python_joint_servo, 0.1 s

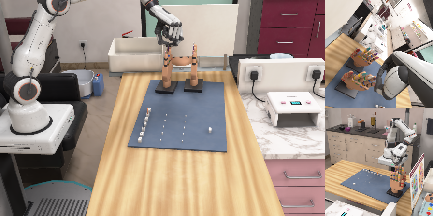R joints -44 26 72 -64 87 35, 619 353 232, -4 -22 -98, 98 -21 0, 0, tips 24 56 154, 27 74 156, 9 64 89, -14 61 79, -31 59 73. Torso joints 434. Base. Camera 724 -1218 823, -8 86 -50, 100 8 -2
arm.servo_j([-0.761, 0.447, 1.253, -1.115, 1.510, 0.608])
arm.gripper.move(0.000)
arm.move_thumb(0.024, 0.056, 0.154)
arm.move_index(0.027, 0.074, 0.156)
arm.move_middle(0.009, 0.064, 0.089)
arm.move_ring(-0.014, 0.061, 0.079)
arm.move_little(-0.031, 0.059, 0.073)
torso.move(0.434)
base.move(0.000, 0.000, 0.000)

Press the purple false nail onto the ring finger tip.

arm.servo_j([-0.755, 0.452, 1.241, -1.111, 1.513, 0.597])
arm.move_thumb(0.028, 0.080, 0.140)
arm.move_index(0.032, 0.052, 0.141)
arm.move_middle(0.009, 0.063, 0.089)
arm.move_little(-0.030, 0.059, 0.073)
